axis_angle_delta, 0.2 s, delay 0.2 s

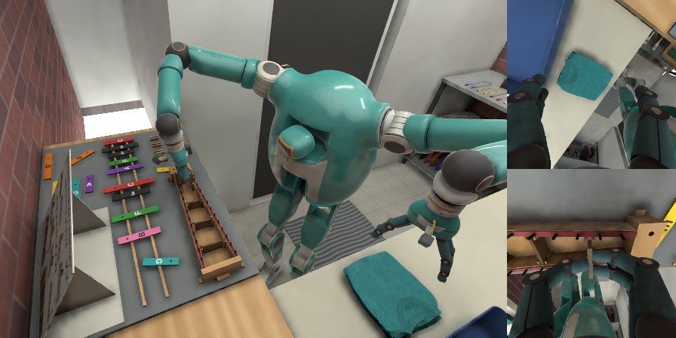R 377 -302 909, -15 6 -99, -42 -91 1, 1, tips 0 -10 129, 12 7 130, -12 7 131. L 339 403 1114, 0 0 -100, 0 -100 0, 126, tips 0 75 145, 12 -74 147, -12 -74 147. Base. Camera 872 348 1646, -62 -44 -65, -63 77 8

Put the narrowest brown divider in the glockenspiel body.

right position: 0.3 -0.1 -0.5; rotation: -0.61 0.62 -0.49 0.2; gripper: 0.0; thumb: 0.0 1.0 -0.7; index: 0.0 -0.8 -0.4; middle: 0.0 -0.8 -0.5
left position: 0.0 0.0 0.0
